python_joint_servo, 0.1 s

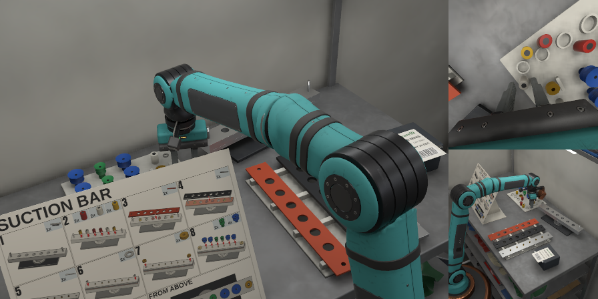R joints 5 12 92 0 76 28, 773 -60 40, 0 0 -100, 54 84 0, 32. Base. Camera -109 515 849, 64 -50 -59, -64 -76 -4
arm.servo_j([0.083, 0.210, 1.599, 0.000, 1.330, 0.492])
arm.gripper.move(0.032)
base.move(0.000, 0.000, 0.000)

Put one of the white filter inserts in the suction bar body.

arm.gripper.move(0.000)
